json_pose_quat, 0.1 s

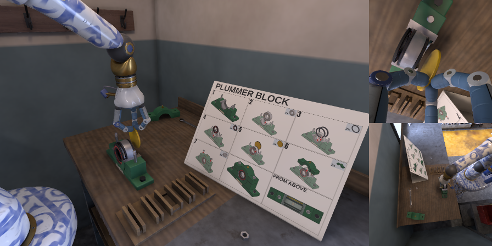R 459 -10 980, 6 -2 -100, 95 -30 6, 3, tips 0 -11 132, 7 6 130, -6 5 132. Base. Camera 51 -475 1292, 75 50 -43, 56 -83 1
{"arm": {"position": [0.459, -0.010, 0.980], "rotation": [0.023, 0.805, 0.593, 0.017], "gripper": 0.003, "thumb": [0.000, -0.011, 0.132], "index": [0.007, 0.006, 0.130], "middle": [-0.006, 0.005, 0.132]}, "base": [0.000, 0.000, 0.000]}

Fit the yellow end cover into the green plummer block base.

{"arm": {"position": [0.459, -0.009, 0.980], "gripper": 0.000, "thumb": [0.000, -0.005, 0.128], "index": [0.002, 0.001, 0.126], "middle": [-0.004, -0.003, 0.129]}}
